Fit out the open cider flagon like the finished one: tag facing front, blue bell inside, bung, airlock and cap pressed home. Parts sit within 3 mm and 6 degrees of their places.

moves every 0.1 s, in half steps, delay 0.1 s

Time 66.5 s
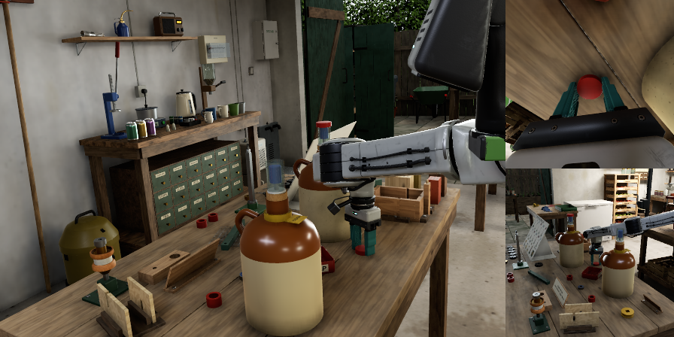C514 R569636541500600500453500588044e543554467

R498438499
R498420499e482450498
R492404497e481440500
R488400497e479442491
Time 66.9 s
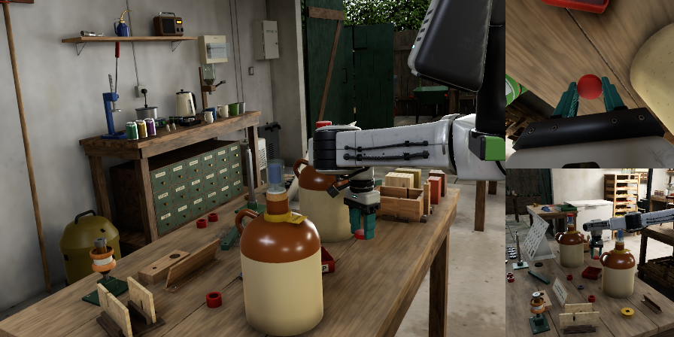C514 R568620541500600500453500588044e539544466

R476398496e479446488
R467400495e478446486
R459406485e472450477
R453410476e468448469
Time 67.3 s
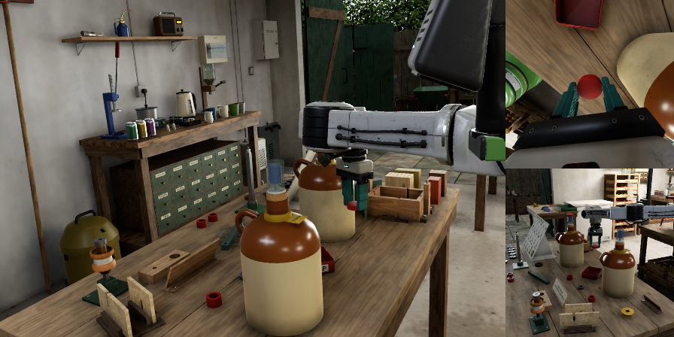C514 R560596539500600500453500588044e534532462

R450416467
R449422457
R450424448
R452428442
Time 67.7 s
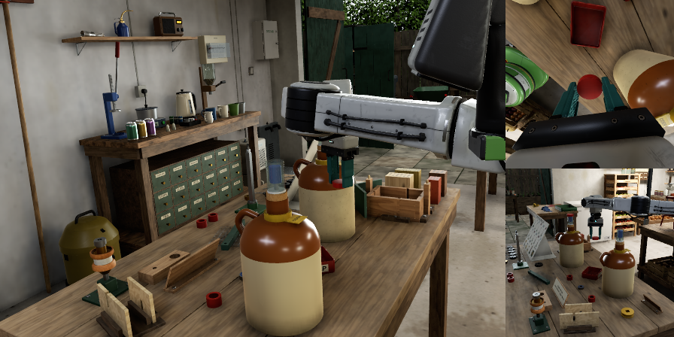C514 R550582531500600500453500588044e525523452

R451430439e463454440
R449434435
R451436432
R451440429
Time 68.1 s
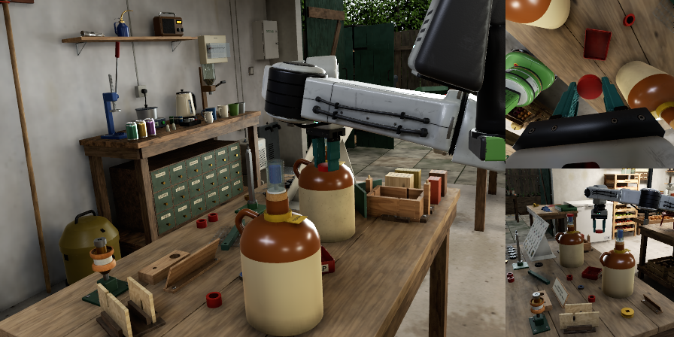C514 R540567517500600500453500588044e517514438

R451442429e473466427
R449446428e477466425
R450446427e480470425
R450450424e481476423
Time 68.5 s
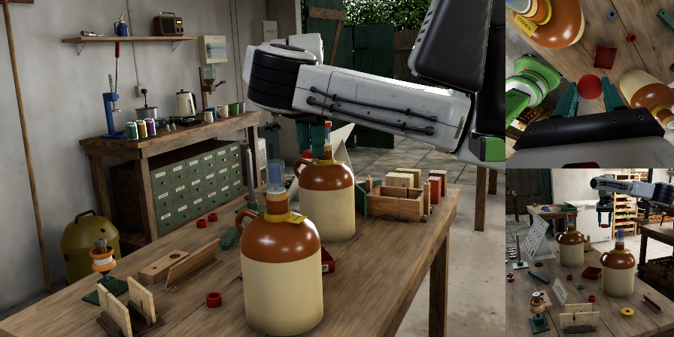C514 R529555501500600500453500588044e511507421

R449452421e485478421
R447456420e489480419
R448458418
R450462419
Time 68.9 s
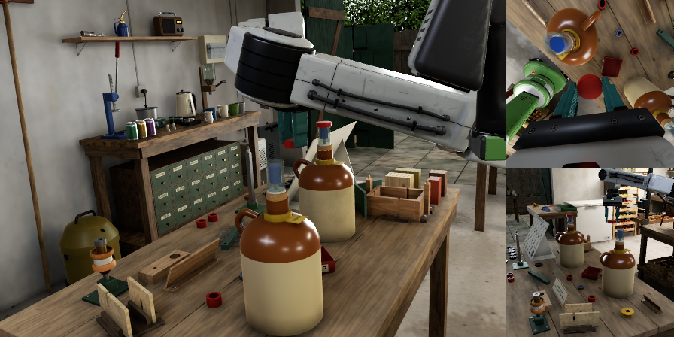C514 R517545484500600500453500588044e508503403

R451474422
R457488431e501496433
R474510459
R490526486
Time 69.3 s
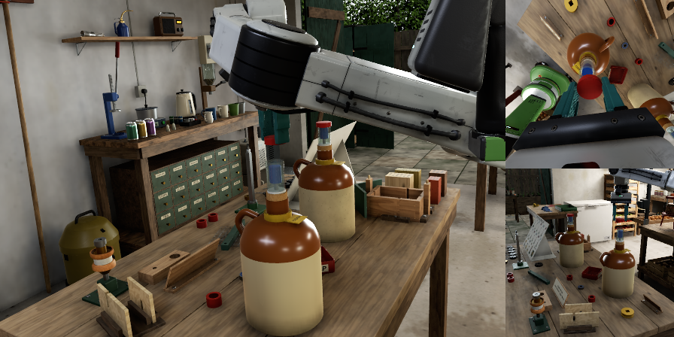C514 R509543470501600500453500588044e508503390

R498524499
R500512500
R502504501
hold
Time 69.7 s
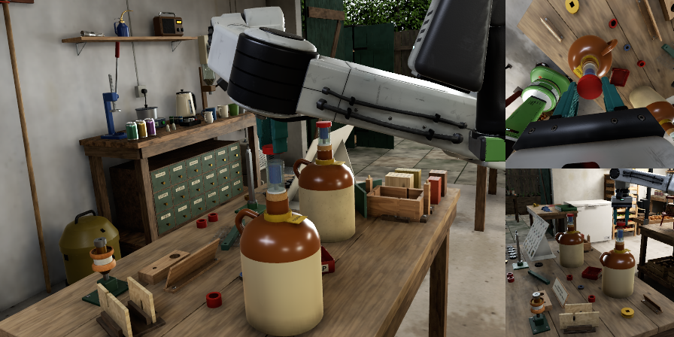C514 R508546470501600500453500588044e507505389

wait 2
R500508500
R500516500
R500518500
R500516500
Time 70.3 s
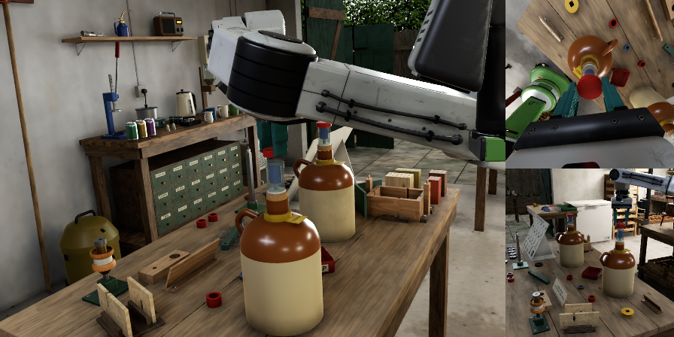C514 R508549470501600500453500588044e507507389

R500514500
R500512500
hold
hold
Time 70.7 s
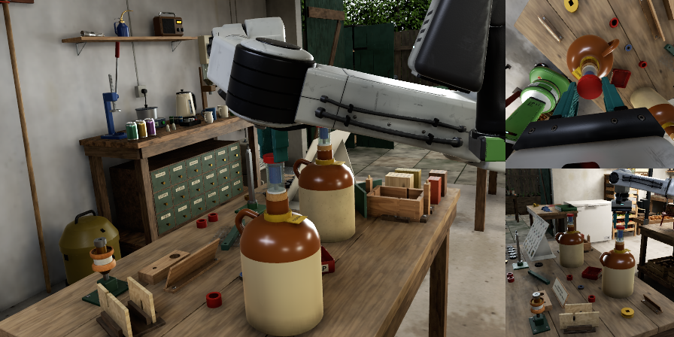C514 R508551470500600500453501588044e506508389

R501500498
R499494497
hold
R500498500
R502506501
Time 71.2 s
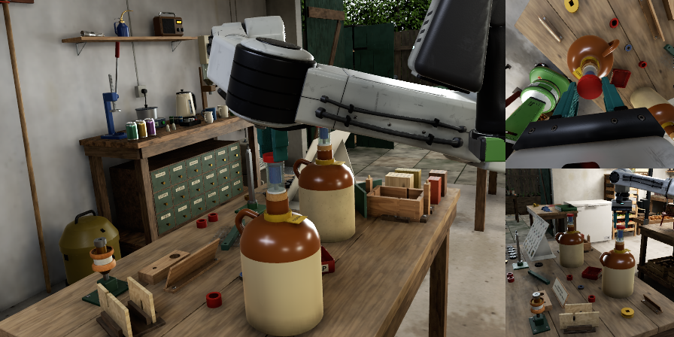C514 R508550470501600500453500588044e506508389

R502510501
R500506500
R500502500
hold
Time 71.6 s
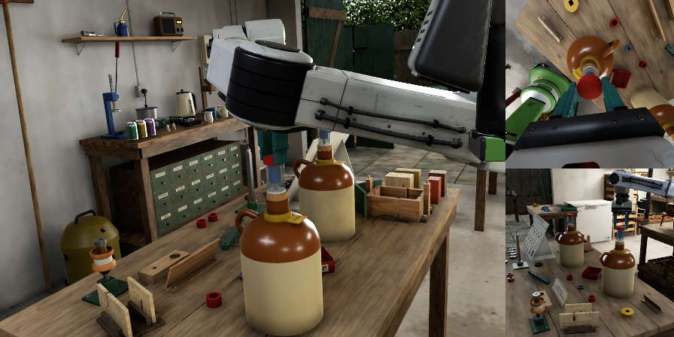C514 R508552470500600500453500588044e506509389

hold
R500508500e501496498
R500518500
R500522500
R500530500
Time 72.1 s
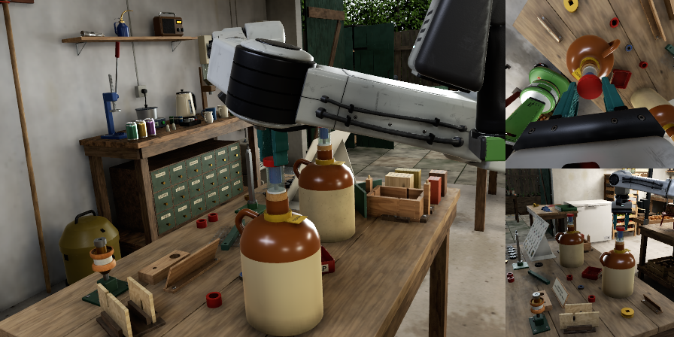C514 R508553470500600500453500588044e506509388

R500530500
hold
hold
R498518499
R498508499
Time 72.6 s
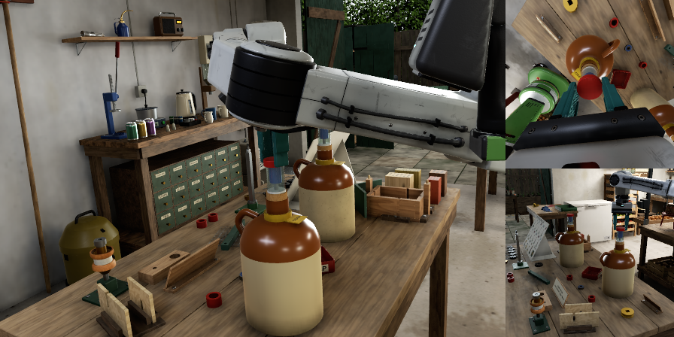C514 R508553470500600500453500588044e506509388

R501500498
R500496500499500502500
hold
R500494500
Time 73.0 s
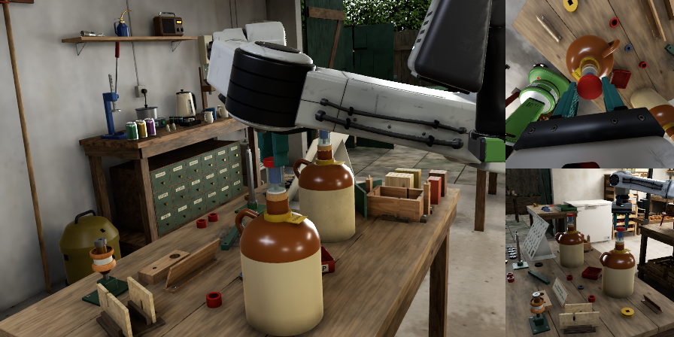C514 R508553470500600500452500588044e506509389

hold
hold
R500494500500500500512
hold
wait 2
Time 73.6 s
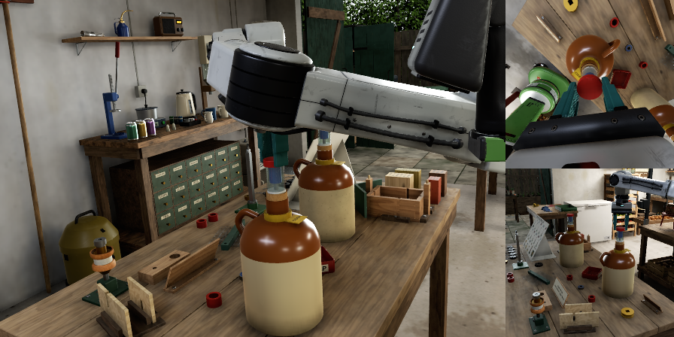C514 R508553470501600500452500588044e506509389

hold
R501500498
hold
hold
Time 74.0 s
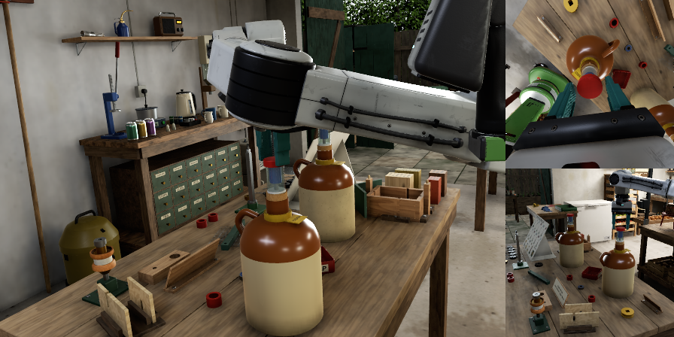C514 R508552470500600500452500588056e506509388

R500492500500500500524
R500476500
R516460498e508472503
R542450494e512464500
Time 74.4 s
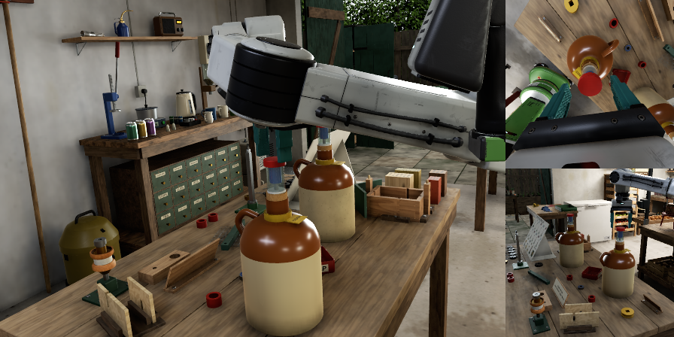C514 R509548470500600500452500588080e507506389

R570452491e512466500
R590464490e511470502
R598474490e511472505
R596478489e511474509
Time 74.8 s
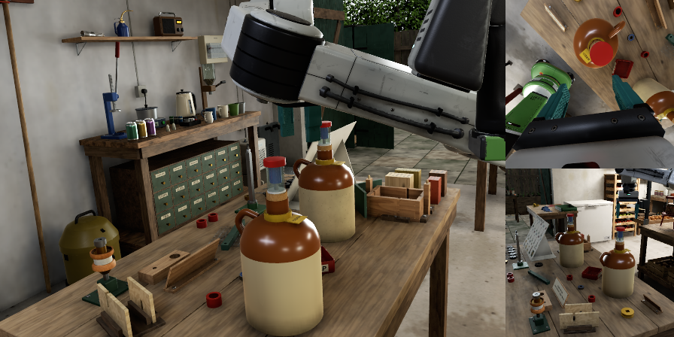C514 R530539467500600500452500588080e509499389

R580482491e508478510
R558486492
R534492496
R516496498
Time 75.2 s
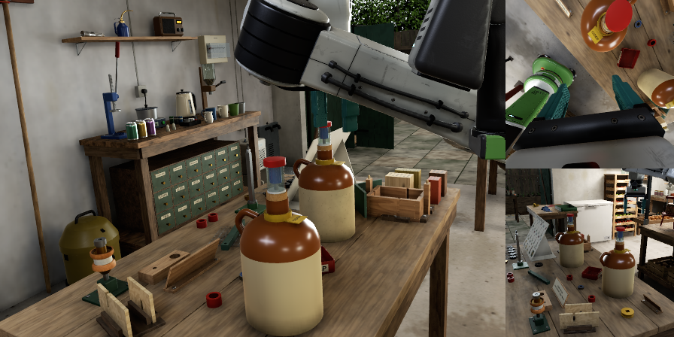C514 R540536466500600500452500588080e511495390

hold
hold
hold
hold
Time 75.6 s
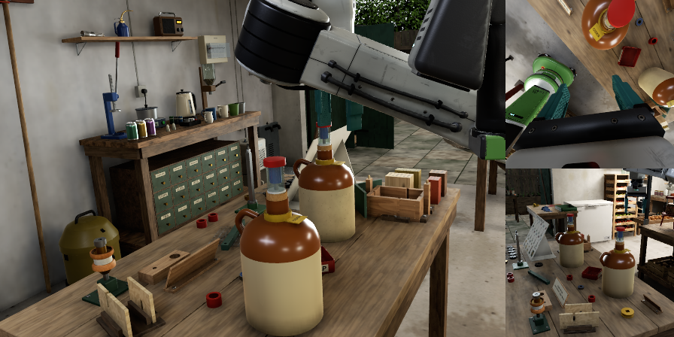C514 R541536466500600500452500588080e511495391

hold
R500500500
hold
hold
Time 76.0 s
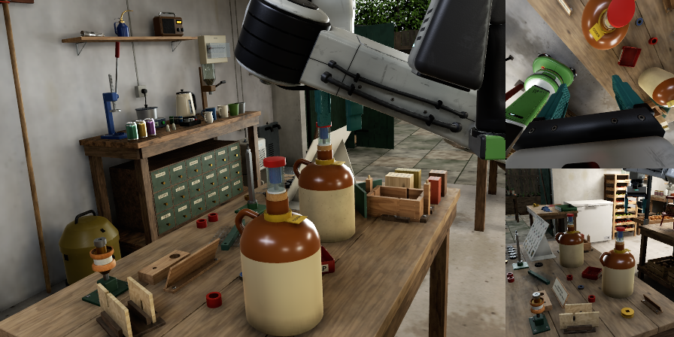C514 R541536466500600500452500588080e511495391

done
